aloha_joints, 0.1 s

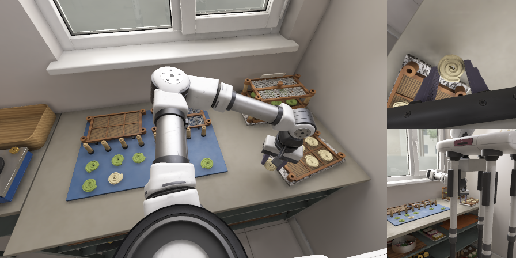R joints -3 97 102 116 88 76 -78, 500 -353 825, -1 0 -100, 55 83 0, 44. Torso joints 614. Base. Head -10 50. Camera 246 -13 1401, 63 -11 -77, -18 -98 0
[-0.051, 1.695, 1.774, 2.020, 1.538, 1.335, -1.365, 0.40, 0.614, 0.000, 0.000, 0.000, -0.176, 0.878]

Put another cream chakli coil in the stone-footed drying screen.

[0.097, 1.678, 1.767, 1.874, 1.522, 1.349, -1.368, 0.39, 0.614, 0.000, 0.000, 0.000, -0.175, 0.878]
